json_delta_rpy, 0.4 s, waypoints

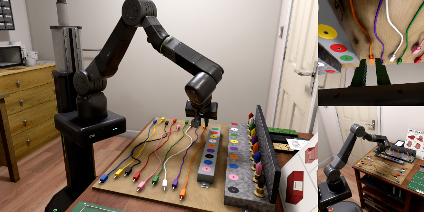R 590 192 59, -31 56 -77, -87 -49 0, 17. Camera 1119 -547 407, -69 66 -30, 69 73 0

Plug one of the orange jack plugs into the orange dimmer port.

{"arm": {"position": {"x": -24.2, "y": 44.3, "z": -27.3}, "rotation": {"roll": 13.2, "pitch": 7.2, "yaw": 0.9}}}
